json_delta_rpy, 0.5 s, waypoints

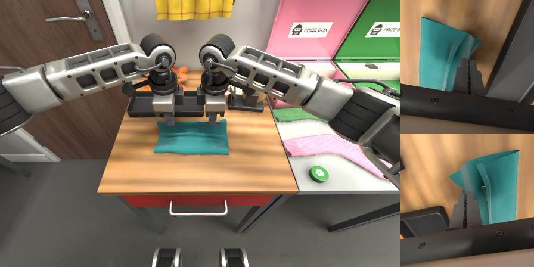R 475 -36 851, 0 0 -100, -100 0 0, 2. L 474 89 851, 0 0 -100, 100 1 0, 2. Base. Head 0 52. Camera 115 0 1248, 62 0 -79, 0 -100 0

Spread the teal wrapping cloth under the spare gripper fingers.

{"right": {"position": {"x": -26.1, "y": 0.1, "z": 8.4}, "rotation": {"roll": 0.0, "pitch": -1.3, "yaw": 0.0}, "grip": 0.00}, "left": {"position": {"x": -25.7, "y": -0.1, "z": 8.4}, "rotation": {"roll": 0.0, "pitch": -1.5, "yaw": 0.0}, "grip": 0.00}}
